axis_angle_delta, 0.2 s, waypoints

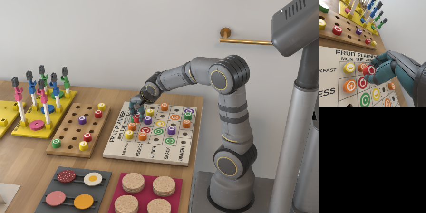R 408 -256 92, 0 0 -100, 71 -70 0, 23, tips 13 22 104, 20 58 105, 5 57 105. Base. Camera 119 970 984, 14 -82 -56, -99 -16 -1

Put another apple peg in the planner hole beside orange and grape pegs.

position: -6.0 -3.2 0.0; rotation: -0.14 0.53 -0.84 0.2; gripper: 0.9; thumb: 0.1 1.3 -0.4; index: -0.1 -0.8 -0.2; middle: 0.0 -0.5 -0.2
base: 0.0 0.0 0.0
